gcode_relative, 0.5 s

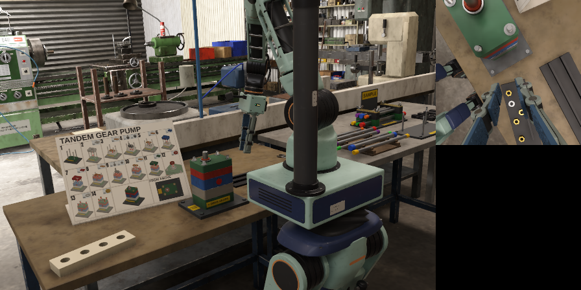R 413 -79 191, 5 19 -98, 96 -27 0, 27. Base. Camera -723 800 608, 80 -54 -27, -57 -82 -5

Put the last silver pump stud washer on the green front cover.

G91 G1 X-37.4 Y-63.4 Z-100.8 A8.2 B-2.3 C-0.3 S27.1
